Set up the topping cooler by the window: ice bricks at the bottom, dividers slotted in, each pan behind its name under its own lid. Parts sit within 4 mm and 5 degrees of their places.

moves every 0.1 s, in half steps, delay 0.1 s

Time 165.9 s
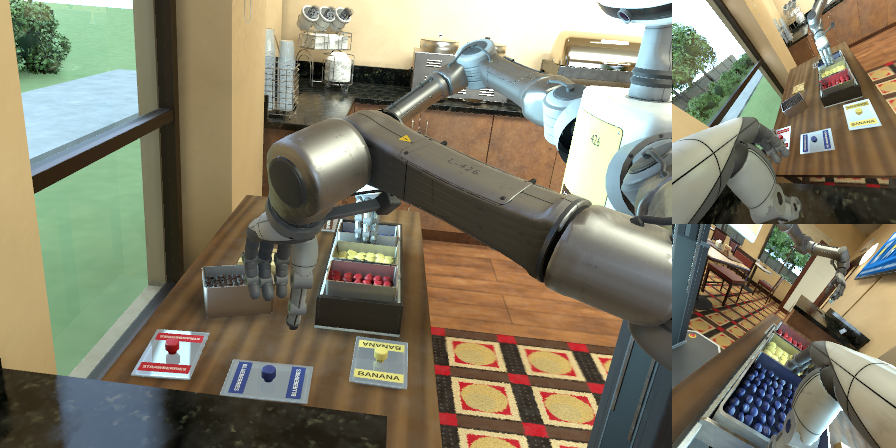C521 R532636587500599485486485402099t509491633i525608636m507606636r489607632e596534637 L490588409500600500542500409057t513486634i525413636m507413635r489412631e574546342

R502492499496500501500r500501500
R503490501496500501500t500499500
R504494501496500501500t500499500i500502499m500503500r500504500
R502496499494500502500t500496499i500507497m500507499r500507499
R501496496m499508499r500507499e501512502
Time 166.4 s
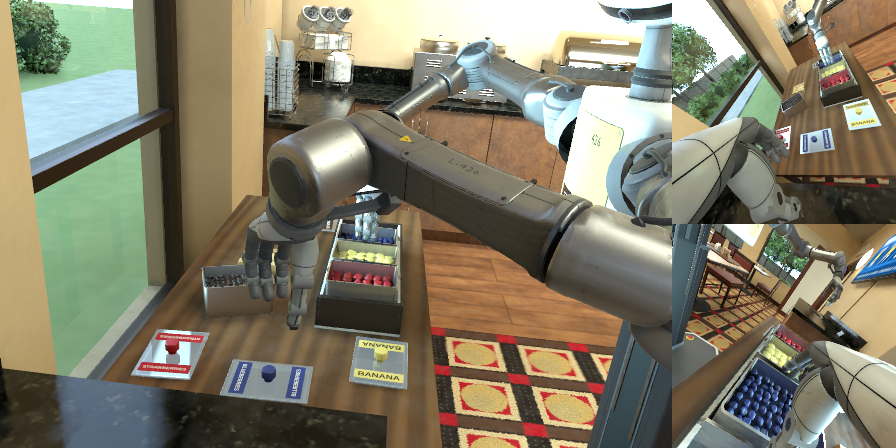C521 R532634587499598482486482403103t509489632i525609636m507608636r489609631e597535637 L490588409500600500542500409057t513486634i525413636m507413635r489412631e574546342

R502498493t500498499i500507497m499505499r500504499e501512502
R501498491i500505498
R501498491i500504498
R503494495t500501500
R502492499t500502501
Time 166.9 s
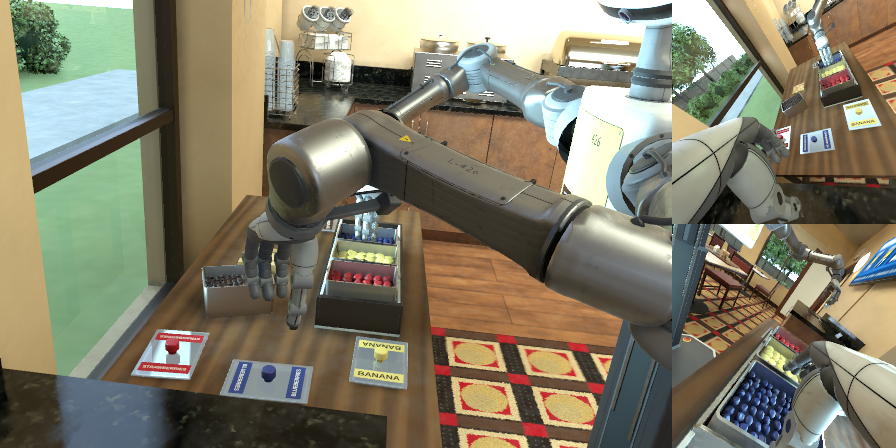C521 R532634586499598480486480403104t508485631i525611635m506615634r489616630e598536638 L490588409500600500542500409057t513486634i525413636m507413635r489412631e573546342

R502492499t500502501
Rt500502501
Rt500503501
hold
R502496499
R502480499
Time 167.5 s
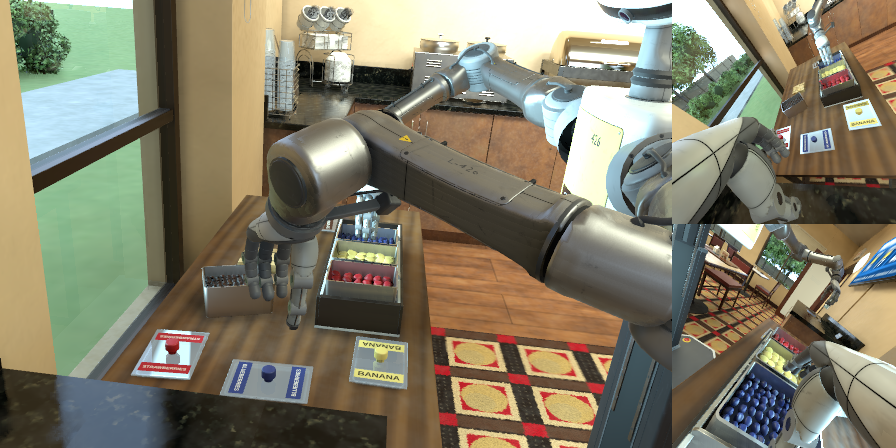C521 R532633586499598480486480403104t508486632i525610635m506615634r489616630e598536638 L490588409500600500542500409057t513486634i525413636m507413635r489412631e574546342

R502466499t500503500
R502474499e509502503
Rt500499500e510516505
Re506522504
Re506524504
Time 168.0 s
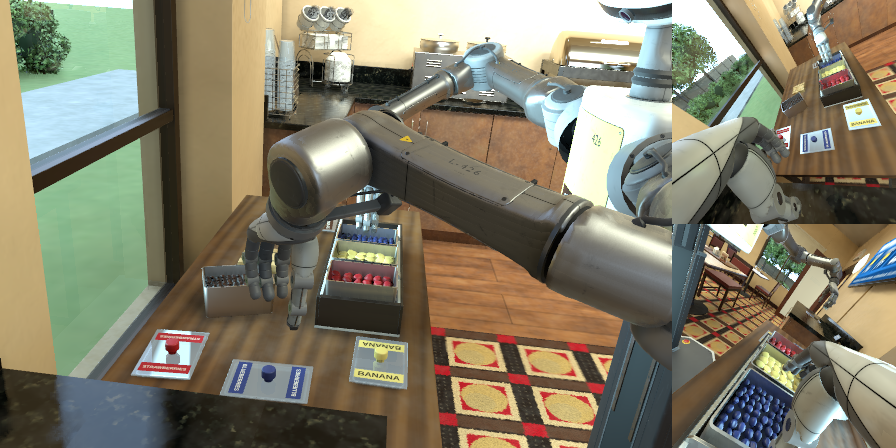C521 R532628585499598480486480403104t509488632i525610635m506615634r489616630e601535639 L490588409500600500542500409057t513486634i525413636m507413635r489412631e574546342

R496492495499506498500t500497498i500507496m500502498r500503498e510520505
R487478487499520498500t499494496i500513494m500505496r500505497e514502504
R478474480500530500500t500495497i500512494m500505497e509492501
R472484478502534499500
R469496477502536499500
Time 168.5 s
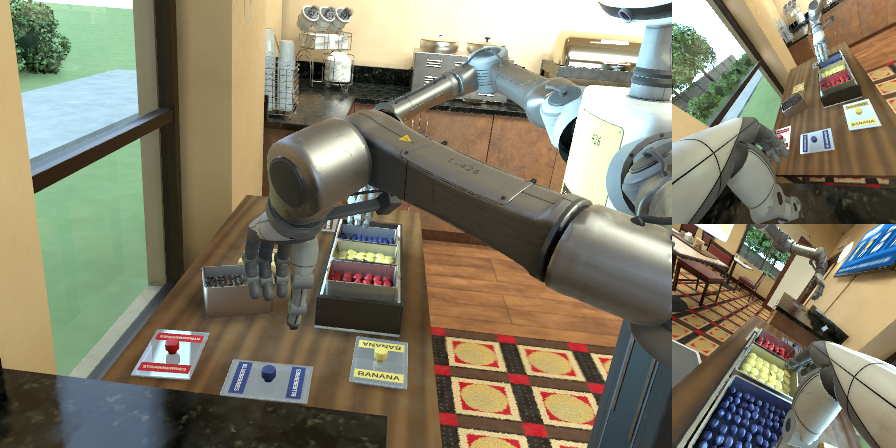C521 R528625583497598481470481406104t508482629i524618633m506620631r489621627e605537640 L490588409500600500542500409057t513486634i525413636m507413635r489412631e574546342

R469502477502536499500
R469502477504536499500
R469502477504538501500
R472500480503534501500e475472489
R480496484501526502500e473474488
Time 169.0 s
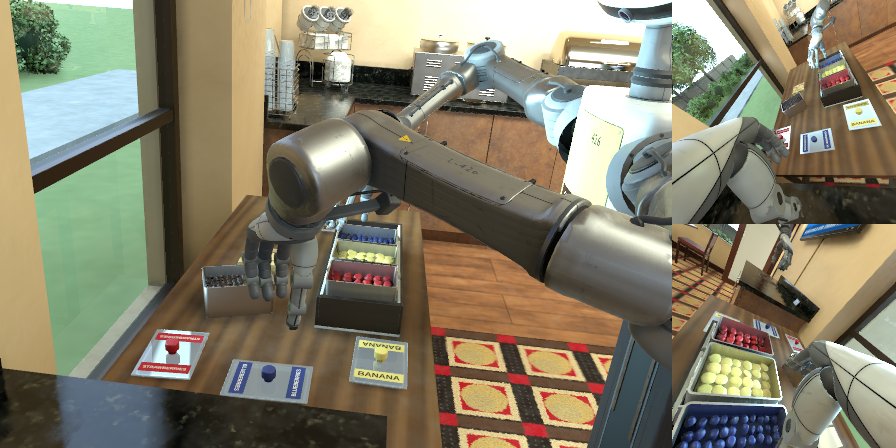C521 R518626577493599485440484422104t508482629i524619632m506621631r489621627e602534639 L490588409500600500542500409057t513486634i525413636m507413635r489412631e573546342

R485498488501520502500e483488493
R489500487501516502500e491514499
R490502484500516500500
R484502482500524500500
R475500481502532499500
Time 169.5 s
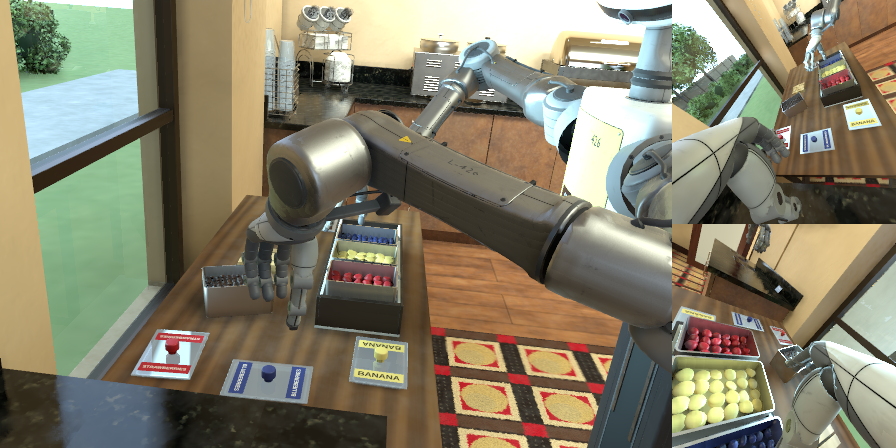C521 R514625573491599487428485433104t508482629i524619632m506621631r489621627e599534638 L490588409500600500542500409057t513486634i525413636m507413635r489412631e573546342

R468500481503538501500
R467500477501538502500
R466500475501538502500
R468500475502538499500
R469500477502536499500
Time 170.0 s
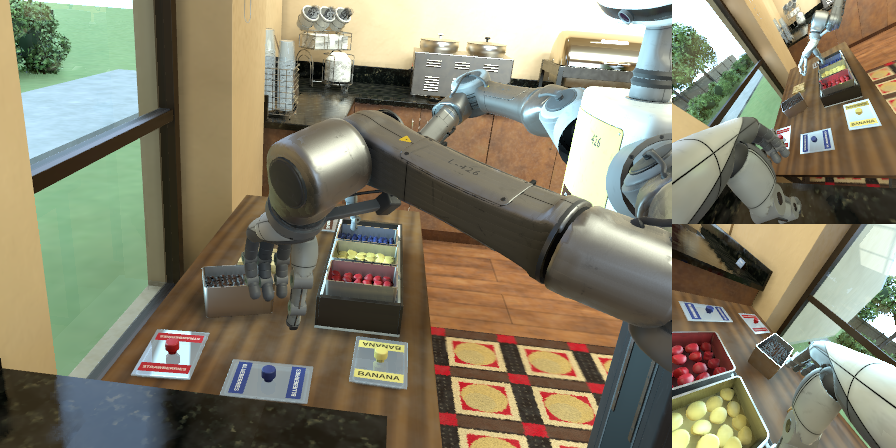C521 R505626567489599492409486460104t508482629i524619632m506621631r489621627e597553638 L490588409500600500542500409057t513486634i525413636m507413635r489412631e573546342

R469500477502536499500
R469500477502536499500
R468502475504536499500
R468502475504536499500
R470500474501536497500e438528460
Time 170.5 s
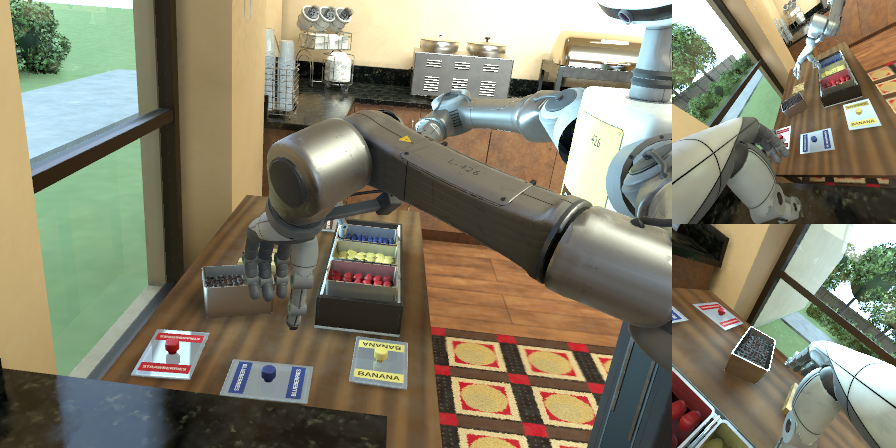C521 R495626560488599498401488497104t508482629i524619632m506621631r489621627e584565632 L490588409500600500542500409057t513486634i525413636m507413635r489412631e573546342

R474500479501532497500
R477500482502528499500
R483500487502522499500
R485498488500516500500
R480500485499522498500
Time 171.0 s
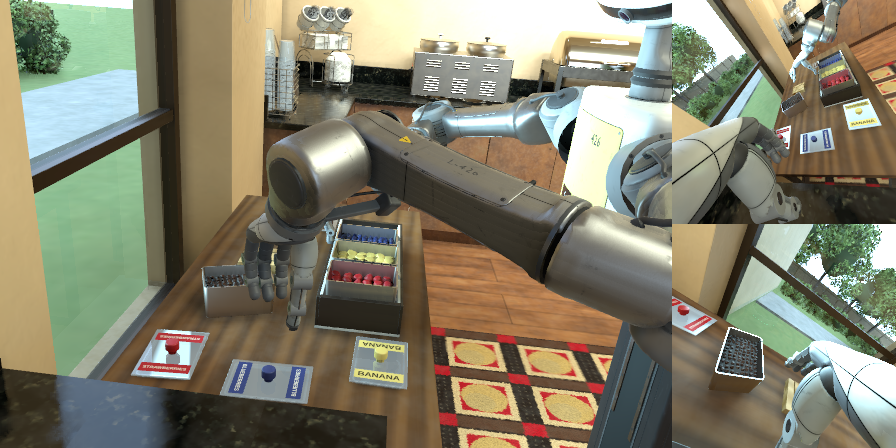C521 R488627556490599501403490524104t508482629i524619632m506621631r489621627e571572622 L490588409500600500542500409057t513486634i525413636m507413635r489412631e574546342

R473502482501532497500
R469502477501536497500
R468504475499536498500e444514439
R469504477499536498500e447502442
R470502479500536500500e450504439
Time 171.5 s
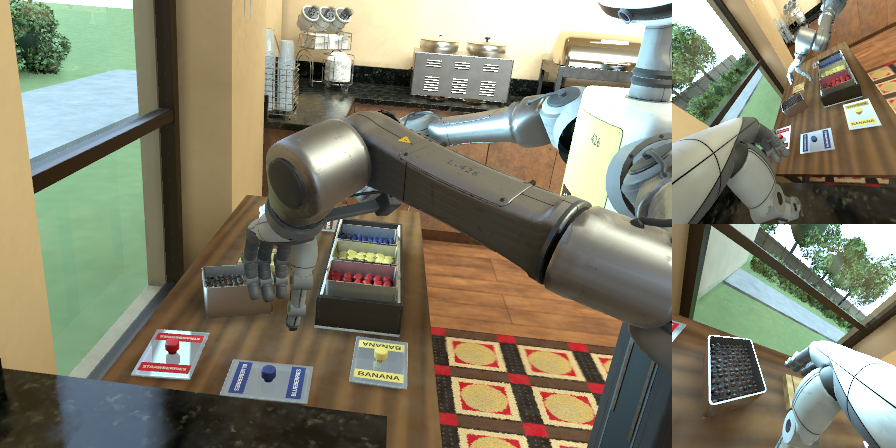C521 R480628550493600503415492553104t508482629i524619632m506621631r489621627e559576610 L490588409500600500542500409057t513486634i525413636m507413635r489412631e574546342

R470504479500536500500e455512435
R470506479499536498500e458516432
R469504477499536498500e462516430
R469506477499536498500e463512428
R468504479498536501500e465508427
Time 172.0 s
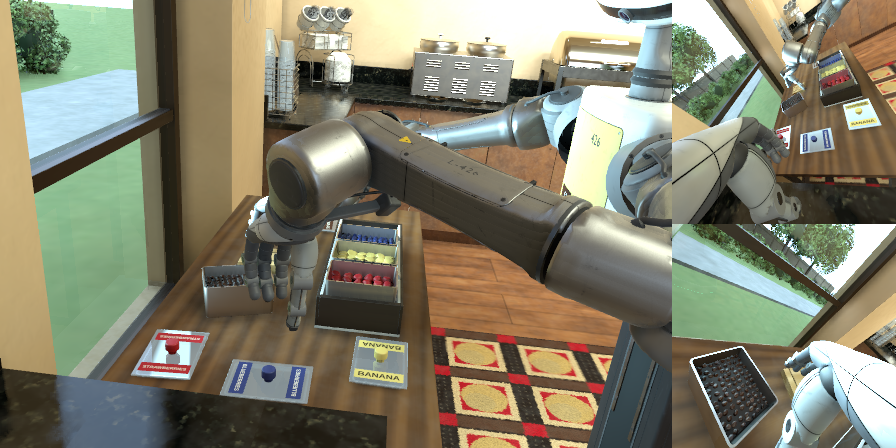C521 R471630543496600504439495579104t508482629i524619632m506621631r489621627e547579592 L490588409500600500542500409057t513486634i525413636m507413635r489412631e574545342

R468504479498536501500e469506426
R470506479499536498500e471504419
R472504480500534500500e470500417
R475504483500530500500
R481502487498524501500
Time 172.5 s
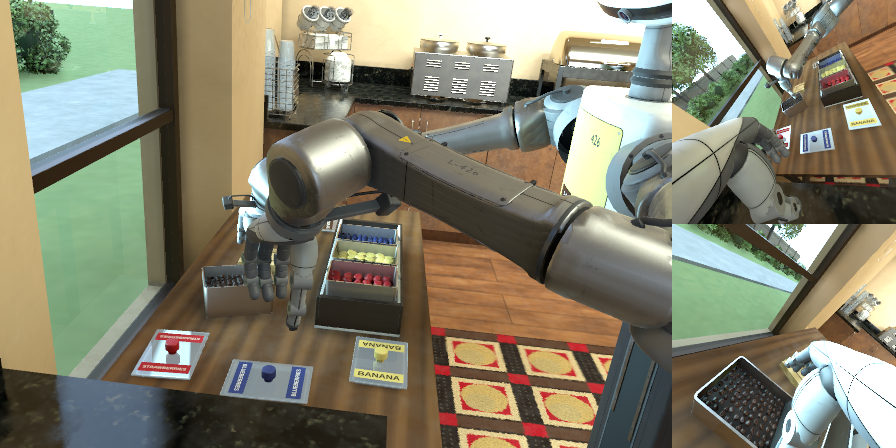C521 R462631537499600504469496595104t508482629i524619632m506621631r489621627e538580572 L490588409500600500542500409057t513486634i525413636m507413635r489412631e574545342

R489502493498514501500
hold
hold
hold
hold
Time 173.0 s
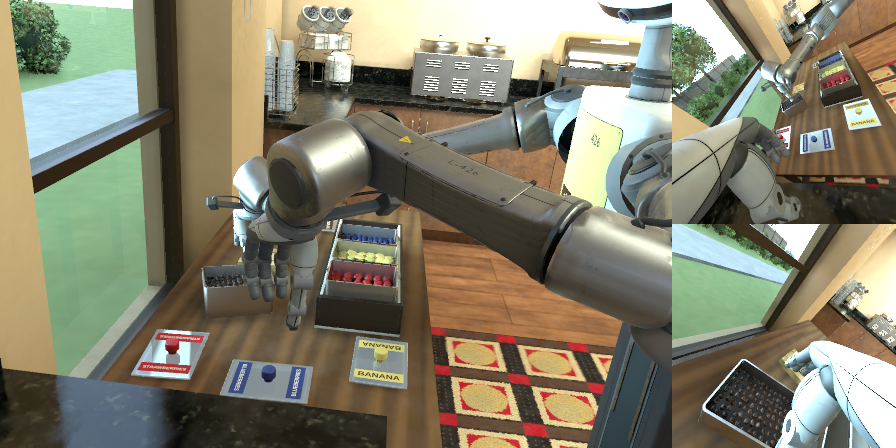C521 R460632536499600503477497597104t508482629i524619632m506621631r489621627e536580564 L490588409500600500542500409057t513486634i525413636m507413635r489412631e574545342

R494508502
R486520503
R482532504501500502500
R480540504
R489542504
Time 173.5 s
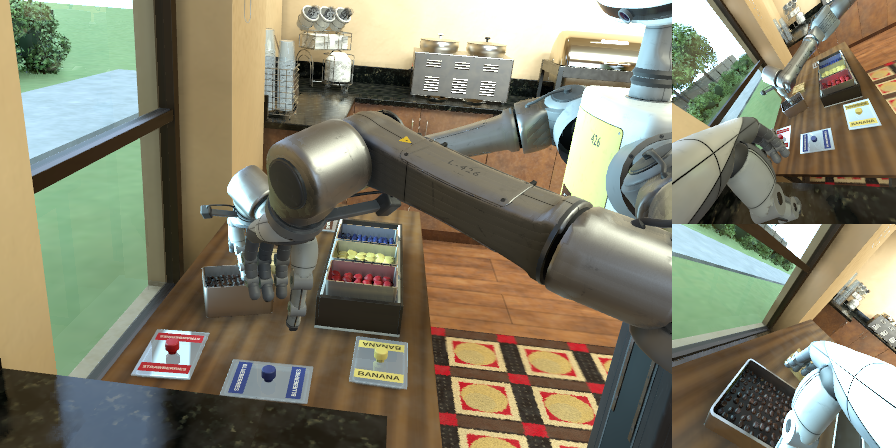C521 R456638536499600503477497597104t508482629i524619632m506621631r489621627e536581561 L490588409500600500542500409057t513486634i525413636m507413635r489412631e574545342

R497538503
R503532501
R504522501
R504510501
R503502501
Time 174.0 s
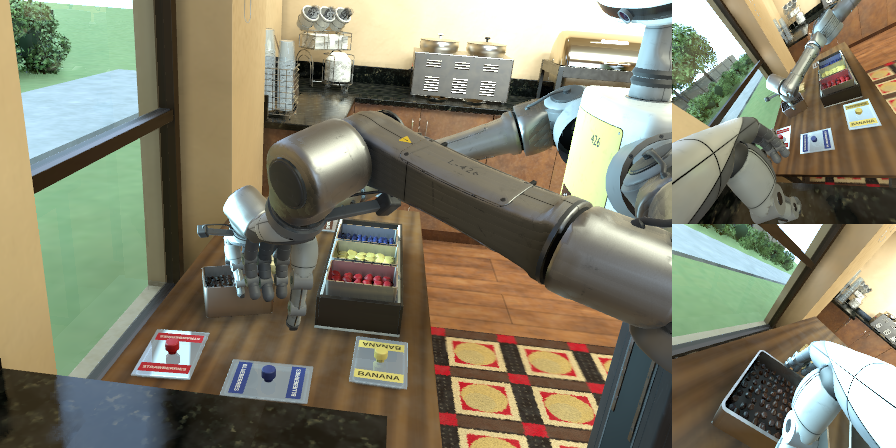C521 R455646536499600503477496597104t508482629i524619632m506621631r489621627e537585556 L490588409500600500542500409057t513486634i525413636m507413635r489412631e574545342

hold
Rt500502501i501493502m500498501r500498501
Rt501505503i501489503m500495503r500495503
Ri500495502m500495503r500495503
R504500499500500500500t501505503m500495503r500495503
Rt501504502m500495502r500495502
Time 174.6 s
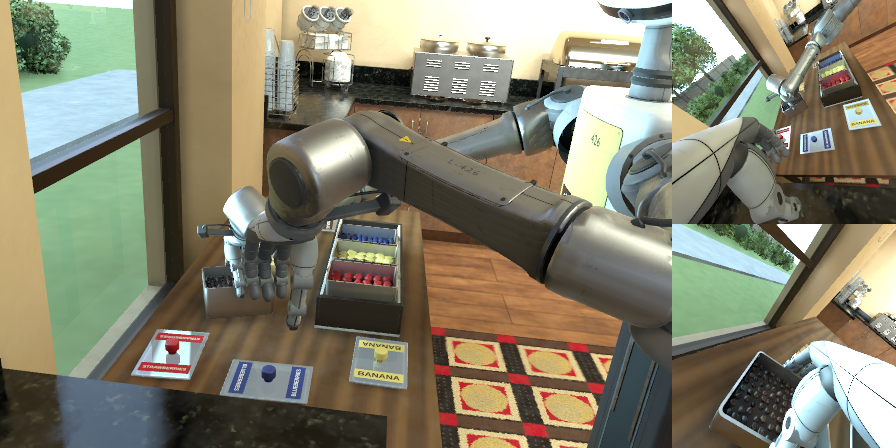C521 R454647537498600504477496597104t508486631i525610636m506617634r489617630e537585556 L490588409500600500542500409057t513486634i525413636m507413635r489412631e574545342

Rm500494501r500494501
Rt500501500m500495500r500495500
Rm500495500r500495500
Rm500495500r500495500
Rm500495500r500499500
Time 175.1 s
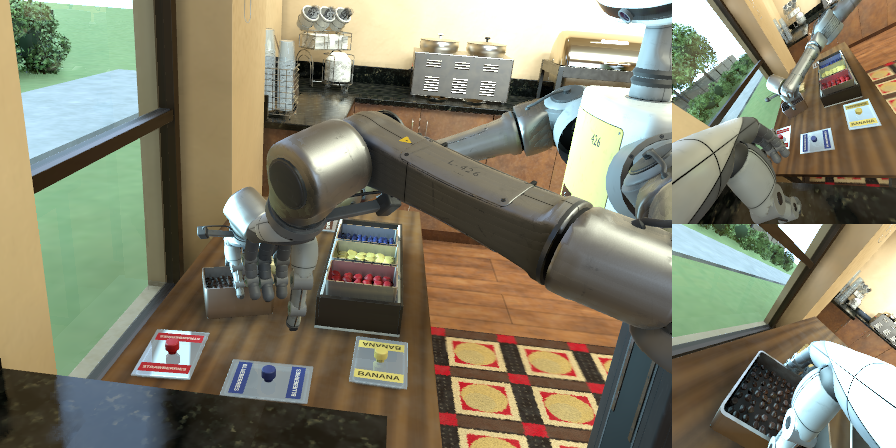C521 R454647536499600504477496597104t508488632i525613635m506609635r489609631e537585556 L490588409500600500542500409057t513486634i525413636m507413635r489412631e574545342

Rt501508502m500499500
Rt501526505i500490503m500496501r500497501
Rt502543503i499480504m500490500r500495501
Rt503554499i499472504m500484500r500492501
Rt502552499m500483500r500491501
Rt502550499m500482500
Rt502550499
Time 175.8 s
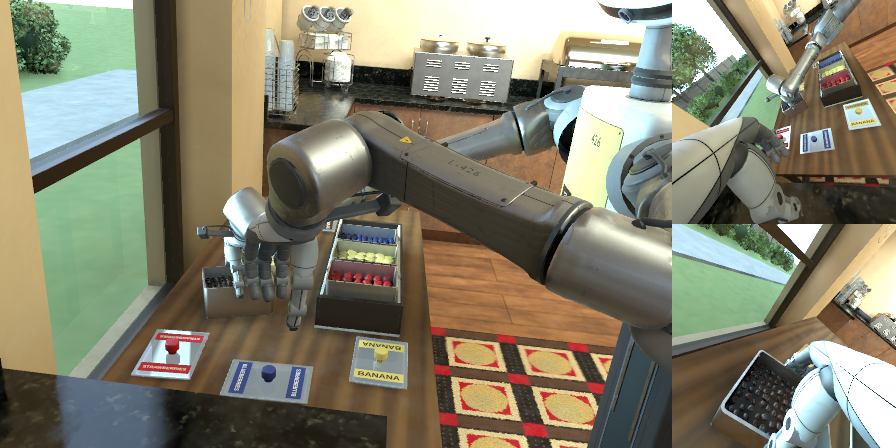C521 R455647536499600504477496597099t509493633i525610636m506608635r489609631e537585556 L490588409500600500542500409057t513486634i525413636m507413635r489412631e574545342

Rt502550499
Rt501550499
Rt501550499
Rt501550499r500490501
R503488503t501550499
R506472504500498500500t501550499e495484510
R512454511500488500500t501550499
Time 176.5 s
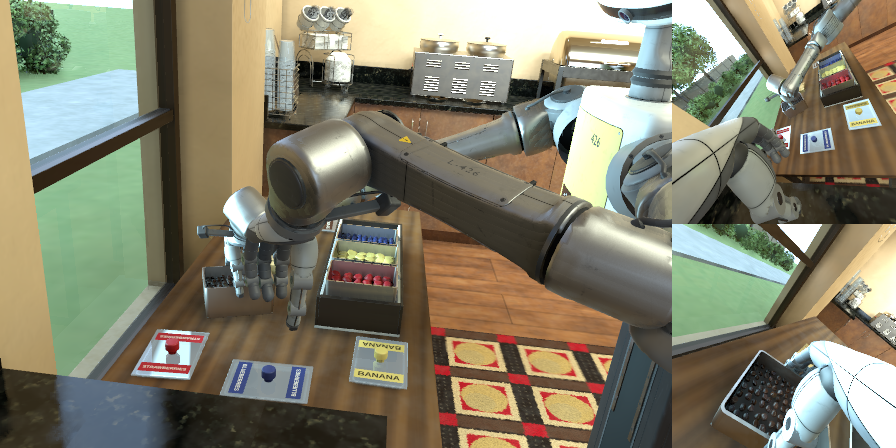C521 R455647536499600503477496597100t509493633i525610636m507608635r489609631e537585556 L490588409500600500542500409057t513486634i525413636m507413635r489412631e574545342

R527446523500476500500t501550499
R537446534500468500500t501550499
R541452539500466500500t501550499
R541458539499464498500t500550499
R538460538499462498500t500550499e529476587
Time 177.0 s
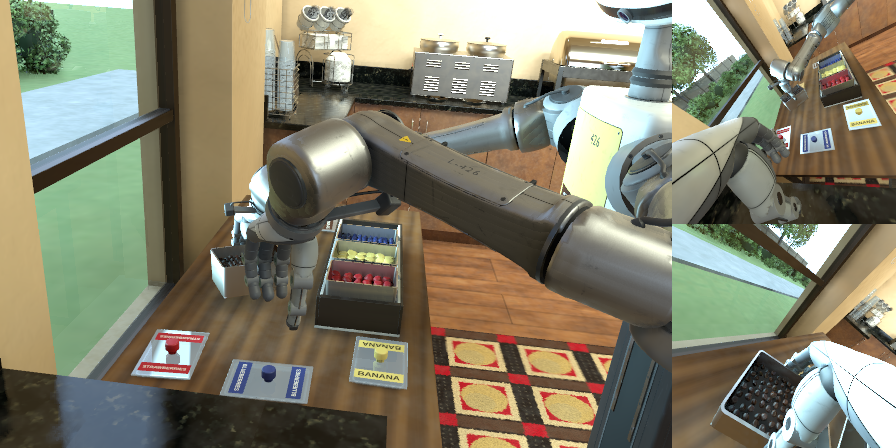C521 R461635543497600503456496590100t509493633i525610636m507608635r489609631e541582578 L490588409500600500542500409057t513486634i525413636m507413635r489412631e574545342

R538460538500462500500t500550499e532472584
R541462539500464500500t500550499e537472580
R541462539499464498500t500550499e540472575
R538460538499464498500t500550499e543470572
R538460538499462498500t500550499e547466571
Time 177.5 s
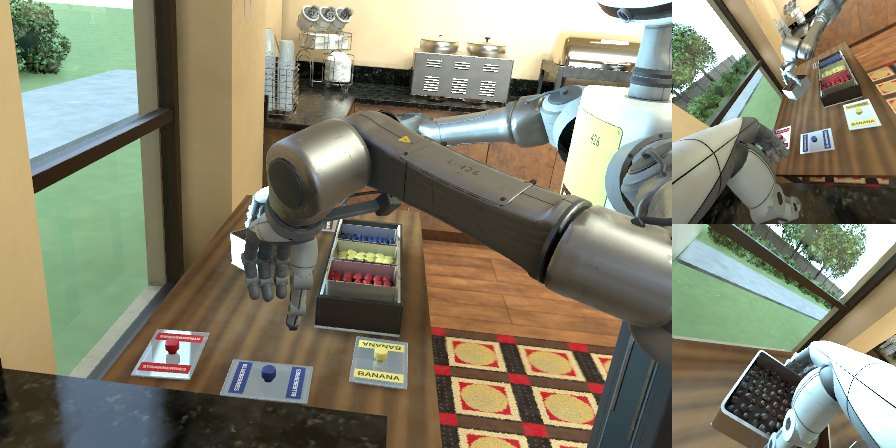C521 R470627552496600503430496571100t509493633i525610636m507608635r489609631e551575602 L490588409500600500542500409057t513486634i525413636m507413635r489412631e574545342

R540460537500462500500t500550499e550464568
R540460537500464500500t500550499e553464563
R538460538500464500500t500549499e555464557
R538466538500464500500t499549499e561462557
R540476537499464498500t499549499e561464551
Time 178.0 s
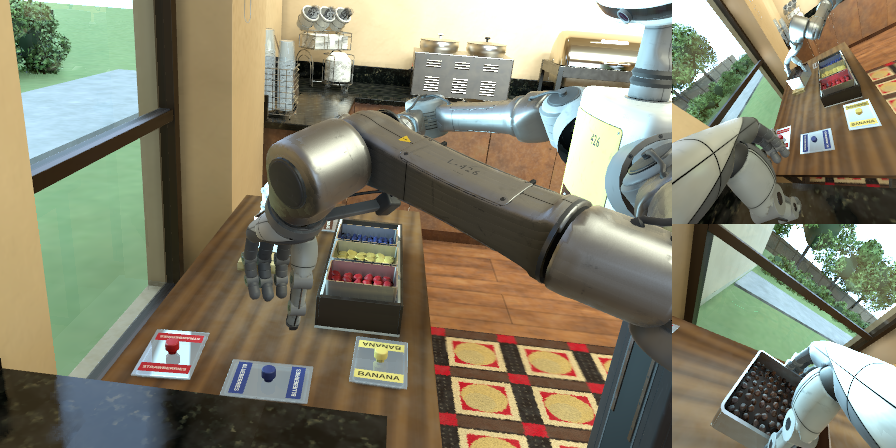C521 R482616562496600502408495539100t509493633i525610636m507608635r489609631e566566620 L490588409500600500542500409057t513486634i525413636m507413635r489412631e574545342

R538484538499464498500t499549499e559466544
R535492537498466501500t499549499e562470540
R531494530498472501500t499549499e550476530
R522494520500482500500t499549499e528482516
R518494517500484500500t499549499
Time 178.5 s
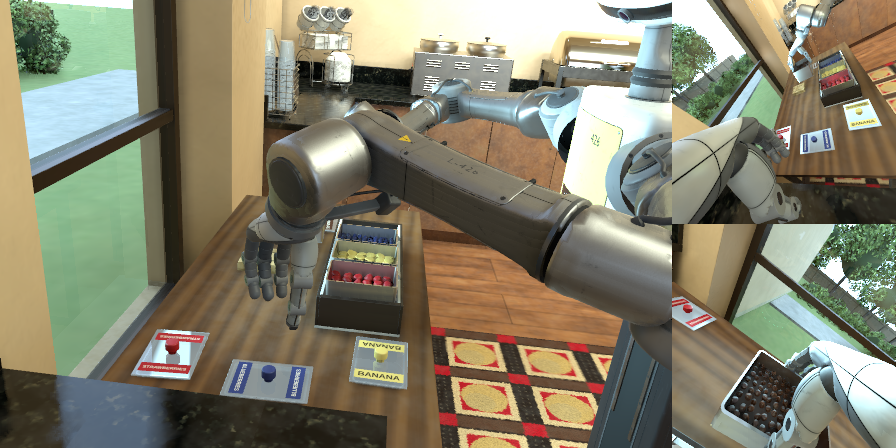C521 R491614572496600500400496507100t509493633i525610636m507608635r489609631e583557633 L490588409500600500542500409057t513486634i525413636m507413635r489412631e574546342

R522494520500480500500t499549499
R530496528500474500500t499549499
R537496534500468500500t499549499r501490502
R540494537500464500500t499549499
R540494537500464500500t499549499
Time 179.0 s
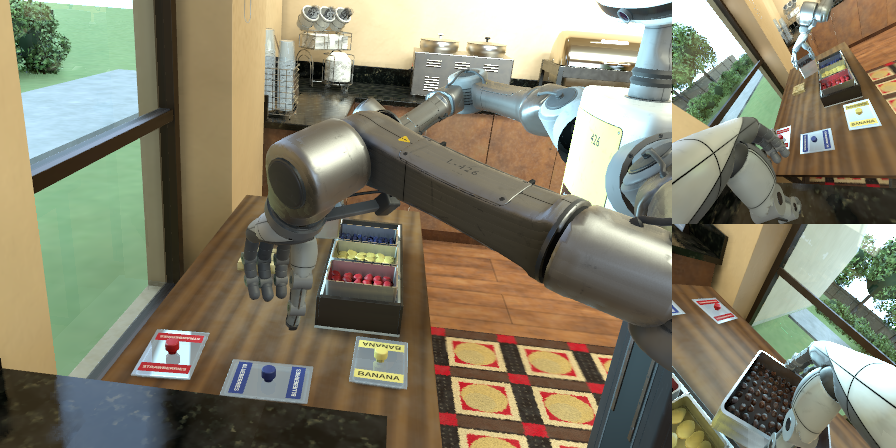C521 R498614578496600499401496484100t509493633i525610636m507608635r489609631e595550638 L490588409500600500542500409057t513486634i525413636m507413635r489412631e574545342

R537494536500464500500t498549499r500491501
R537494536499464498500t498549499
R537496536499464498500t498549499
R537494536500464500500t498549499
R540494537500464500500t498549499
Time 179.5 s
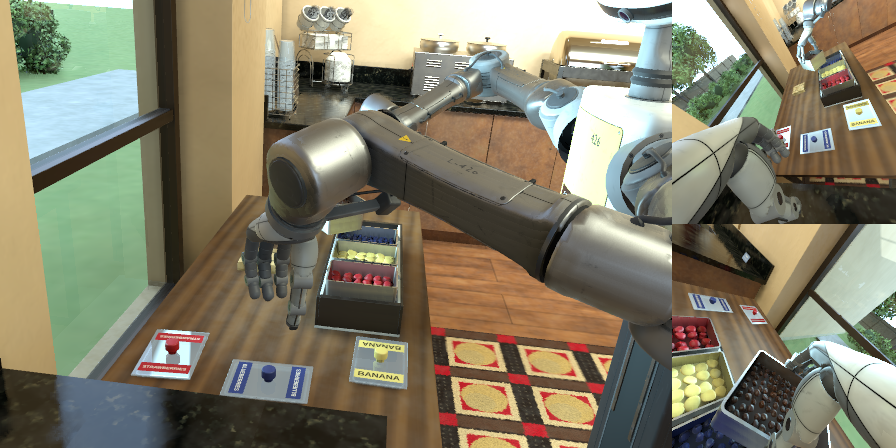C521 R508614588497600498413496451100t509493633i525610636m507608635r489609632e607538640 L490588409500600500542500409057t513486634i525413636m507413635r489412631e574546342

R539494535500464500500t498549499
R539494535501464497500t498549499
R539494533501462497500t498549499
R539494533499462498500t498549499
R539496533499462498500t498549499
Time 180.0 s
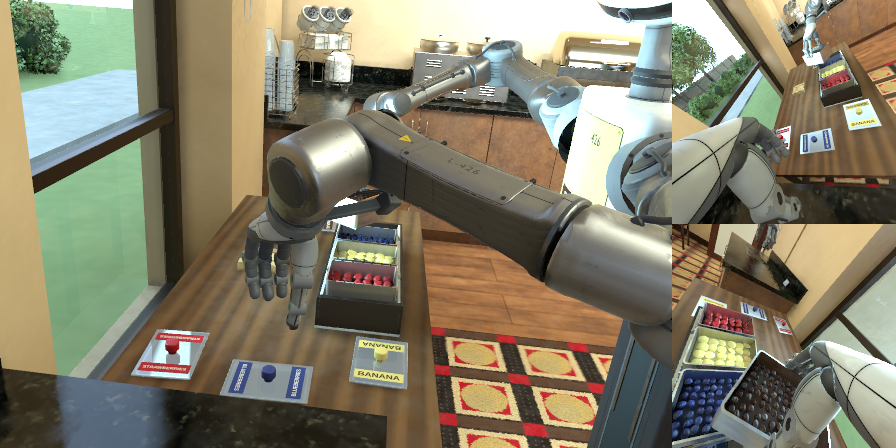C521 R518614599497600497435496424100t509493633i525610636m507608635r489609632e613532640 L490588409500600500542500409057t513486634i525413636m507413635r489412631e574546342

R539494535499462498500t498549499
R541496535499462498500t498549499
R541500533499464498500t498549499
R541504535501464497500t498548499
R536504532501466497500t498548499
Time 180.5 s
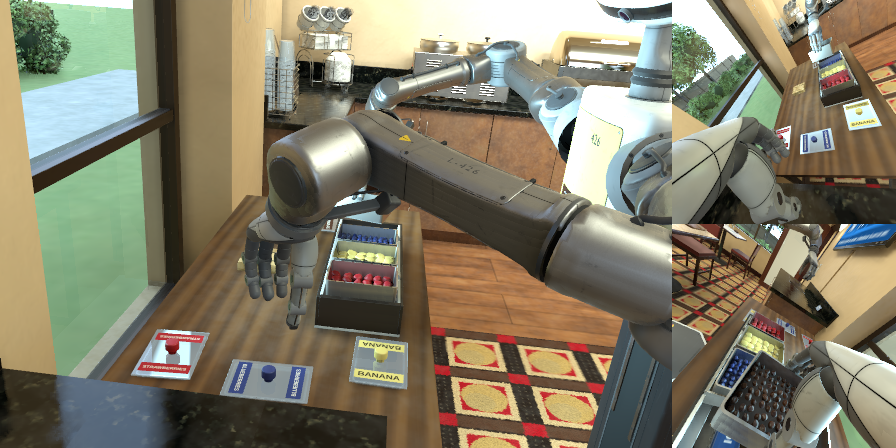C521 R528614608498600495465495406100t509493633i525610636m507607635r489609632e615533641 L490588410500600500542500409057t513486634i525413636m507413635r489412631e574546342

R529506524501472497500t498548499
R520504515501482497500t498548499r500490501
R510500505t498548499
R506496500t498548499
R504494499500498500500t498549499
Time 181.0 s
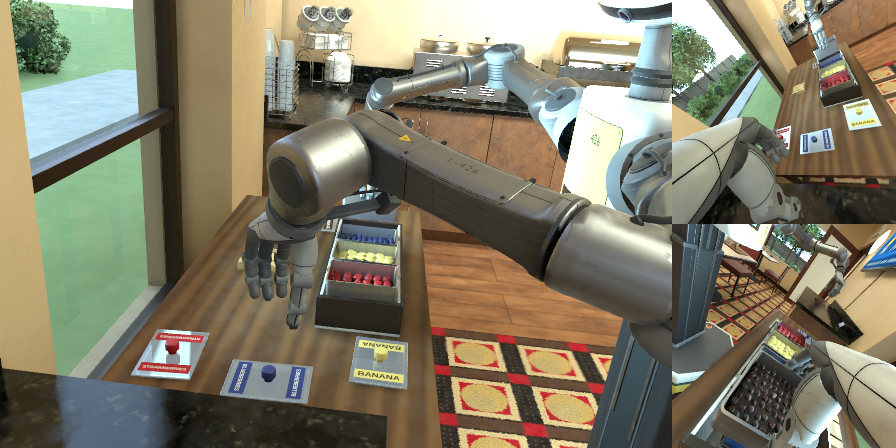C521 R534616614500600496486496401099t509493633i525609636m507607636r489608632e615534641 L490588410500600500542500409057t513486634i525413636m507413635r489412631e574546342

Rt498549499
Rt498548499
Rt497548499
Rt497548499
Rt497548499
R503494497t497548499i498475504
Rt497548499
Rt497548499
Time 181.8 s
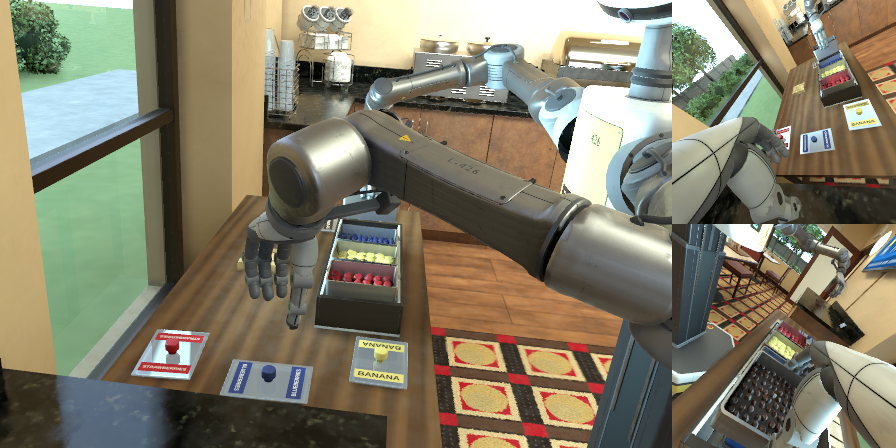C521 R535616614500600496487496401100t509493633i525610636m507607636r489608632e615534641 L490588410500600500542500409057t513486634i525413636m507413635r489412631e574546342

Rt497548499
Rt497548499
R501496497t497548499
R503512497t497548499e489504499
R503528497500502500500t497548499e483508499
R502532499497502499500t497548499e485518501
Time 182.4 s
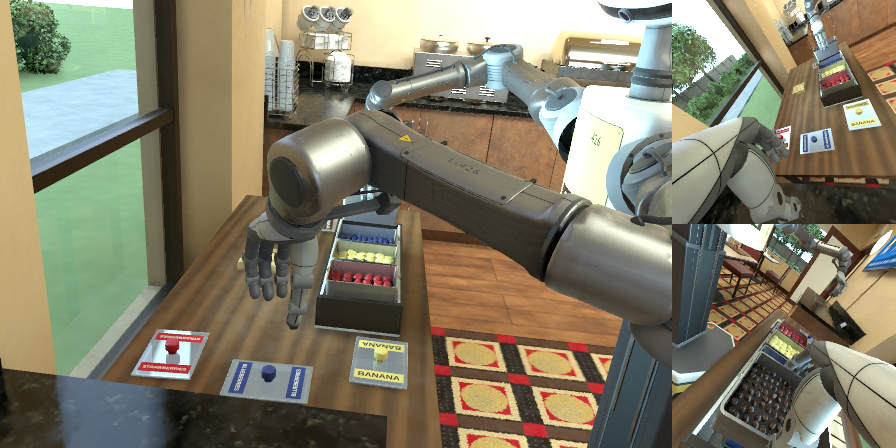C521 R535618614500600496487496401100t509492633i525610636m507607636r489608632e614535641 L490588410500600500542500409057t513486634i525413636m507413635r489412631e574546342

R503532503494500500500t497548499e484524501
R504530507492500503500t497548499
R504528507491500503500t497548499
R504528507490500501500t497548499
R502528506490500501500t497549499
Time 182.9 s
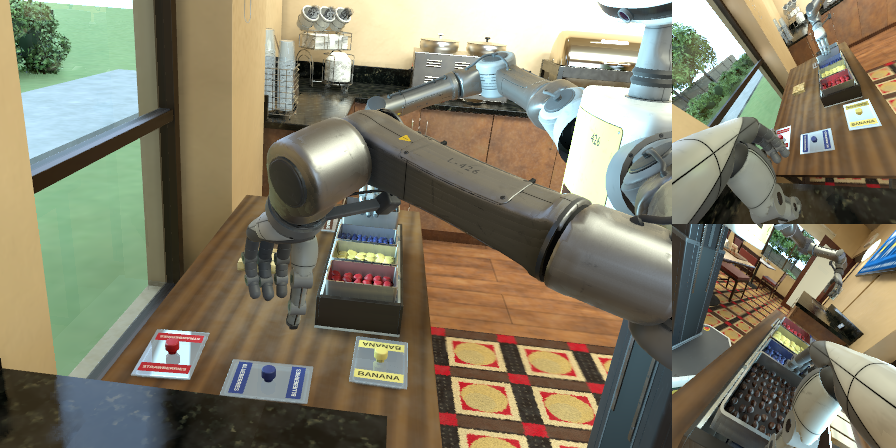C521 R535629615500599488486488402100t509492633i525610636m507607636r489608632e611540641 L490588410500600500542500409057t513486634i525413636m507413635r489412631e574546342

R501524504t497548499
R503520501496500501500t496549499
R504514501t496549499
R504512499t497537501i499481503m500487500r500493501
R501504497500500500500t498512502i500494502m500496500r500498500
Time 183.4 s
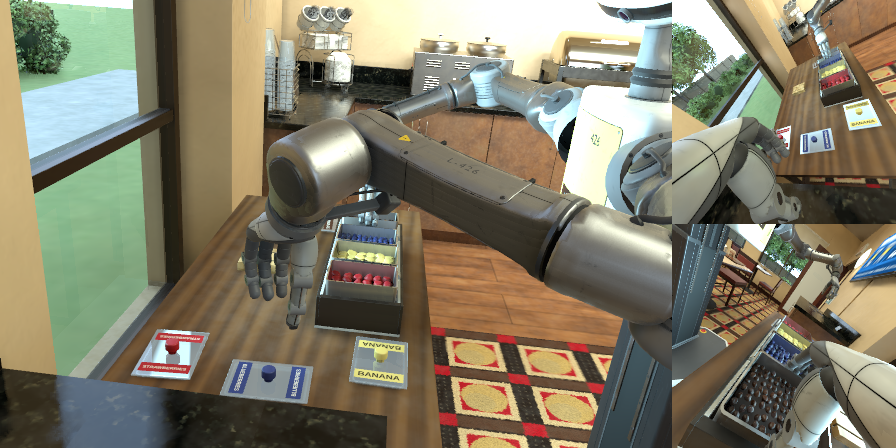C521 R535636616499599483486483402100t509492633i525610636m506607636r489608632e609546641 L490588410500600500542500409057t513486634i525413636m507413635r489412631e574546342

R502496499t500499500i500501500m500501500r500501500
R503492501496500501500
R503488501494500502500t500500501i500501499m500501500r500501500
R503486501494500500500
R501488497494500500500t500497499i500505497m500504500r500504500
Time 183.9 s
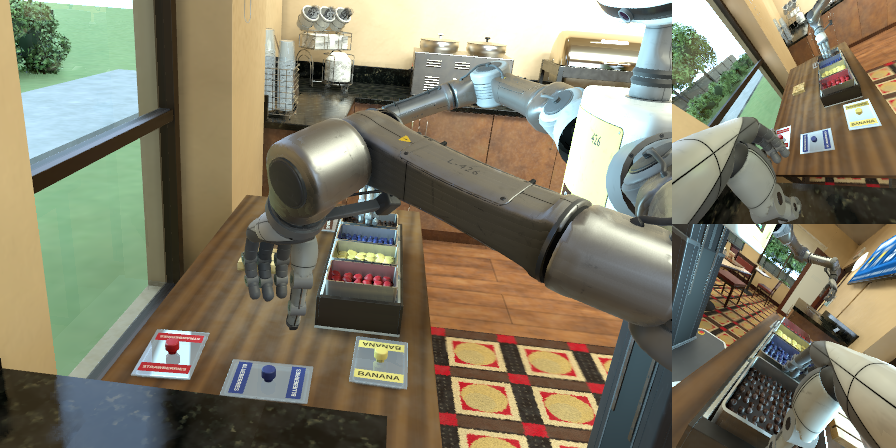C521 R535635616499598481486481403102t509490633i525609636m507609636r489610631e609546641 L490588409500600500542500409057t513486634i525413636m507413635r489412631e573546342

R501492491t500496498i500511495m500506498r500506499
R501496489i500510496
R500498487t500499499i500506497m500503499
R500498487i500502499
R502494493t500502501
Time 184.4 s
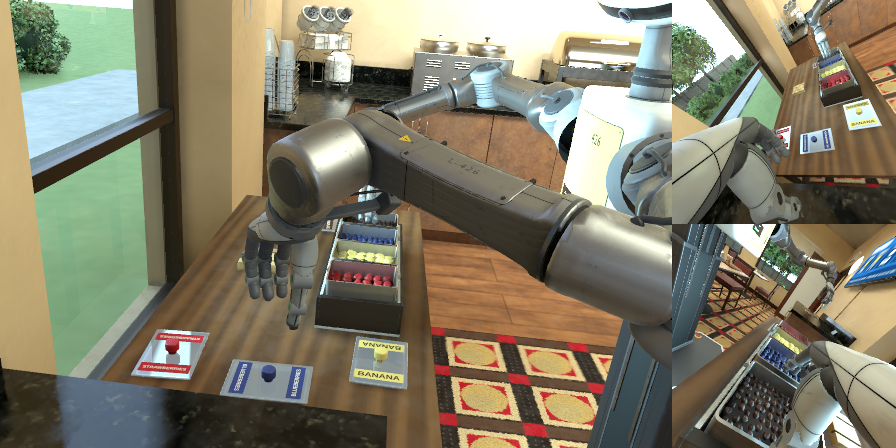C521 R535634614499598479486479403104t508485631i524613635m507615634r489615630e609546641 L490588409500600500542500409057t513486634i525413636m507413635r489412631e573546342

R503490497
hold
Rt500503501
hold
Rt500503501
Rt500503501
hold
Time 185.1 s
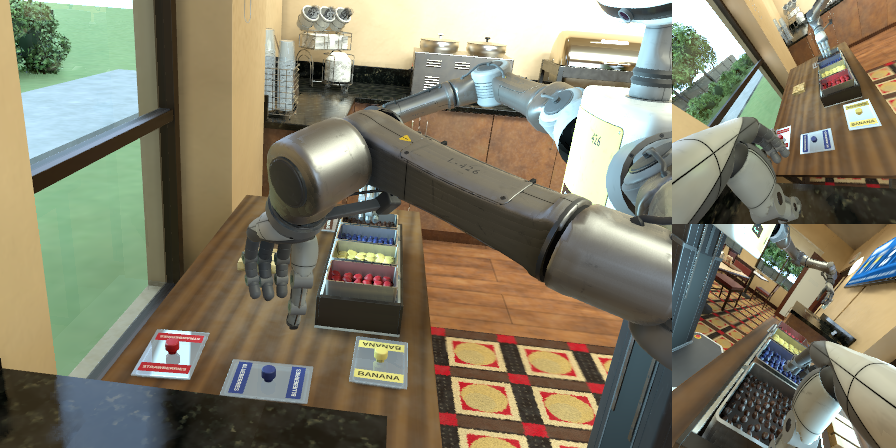C521 R535633613499598478486479403104t508486631i524611635m507615634r489615630e609546641 L490588409500600500542500409057t513486634i525413636m507413635r489412631e573546342

Rt500503501 Lt499506501i500491499m500496500
Lt496523499i500472493m500481497r500490499
Rt500503501 Lt495538492i500461487m500463489r500474495
Lt495543482i500459480m500457482r500457484
Lt497530483i500475485m500466481r500460481
Li500485489
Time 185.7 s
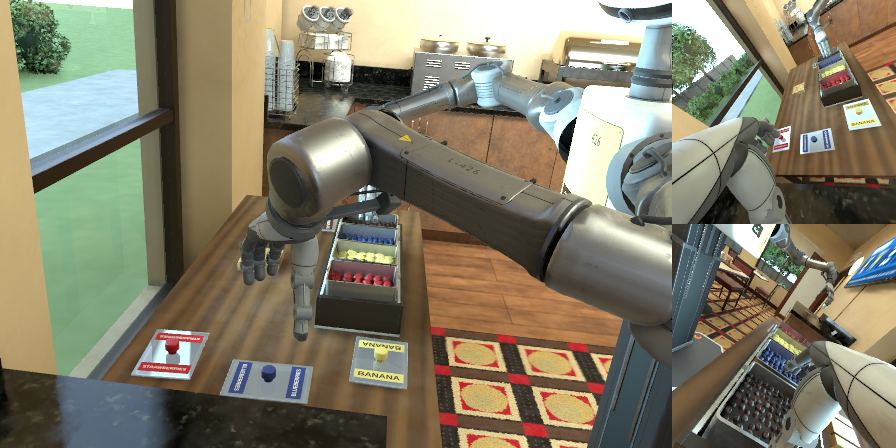C521 R535633613499598479486479403104t508487632i524611635m507615634r489615630e609546641 L490588409500600500542500409104t507522627i525372623m507377625r489385626e573546342

Lm500492494r500488492
Rt500502500 Lt500503496r500494495
Lr500497497
R502494499 L500500500i500502502m500502502r500503503
R502480499 L495506510500494500500t500496502i500506505m500505505r500508507
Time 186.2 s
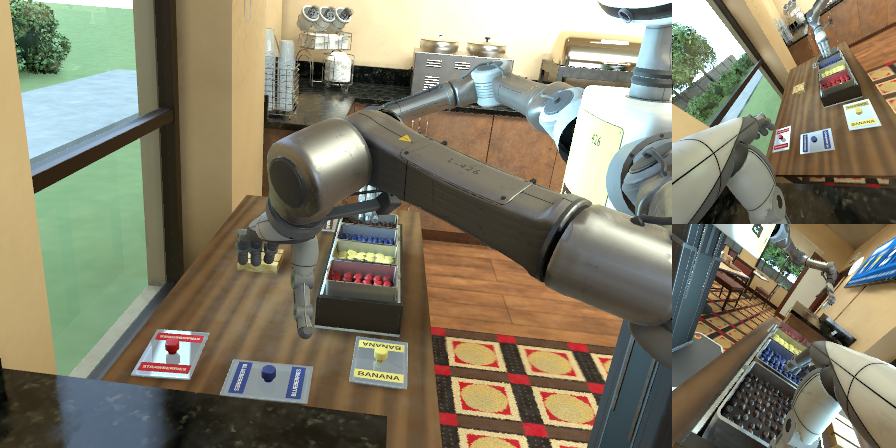C521 R535633613499598479486479403104t509488632i524611635m507615634r489615630e609546641 L490588409500600500542500409104t506539615i525358612m507358613r489357609e573546342

R499464496500502500500 L485516524500486500500t501492505i500509508m500508508r500510509
R485448488504508499500t500500499 L473528539500476500500t501491509i500510509m500510509r500511509
R469438483508516499500t500498500 L463538553501470502500t501489509i500511509m500511509r500511509
R453440473510524499500 L457542561501466502500t501488507i500511509m500511509r500511508
R443446468512530498500t500499500e490472495 L456544563501464502500t501489505i500511508m500511508r500511507
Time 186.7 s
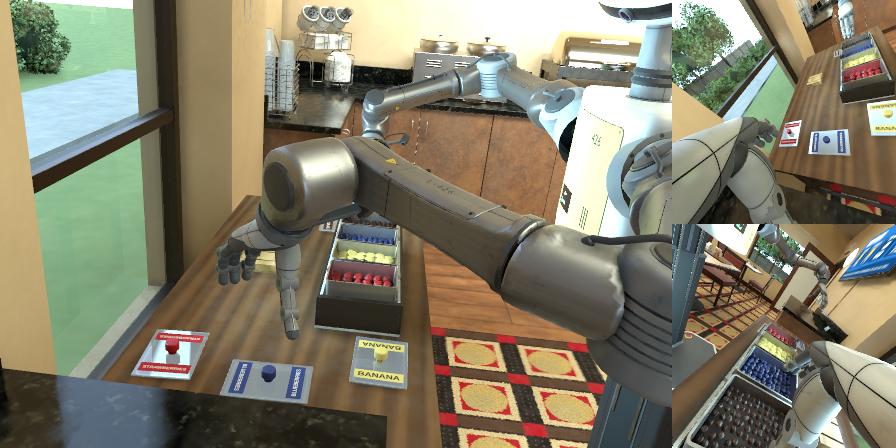C521 R530621611498598483477483404104t509488632i524611635m507615634r489615630e611540641 L482596419501600500559499419104t507527625i525372624m507371625r489373623e567551345

R438452466514532497500 L456544565501464502500t501493503i500511507m500511507r500511507
R438452466514532497500 L456544565499464503500i500511506m500511506r500511505
R440452465514530497500 L456544563499464503500t500499500i500511505m500511504r500511503
R445456468511528496500 L456544563501464502500t500497501i500511503m500511502r500510501
R458466474509522497500 L457542561501466504500t501495502i500510501m500511500r500510500
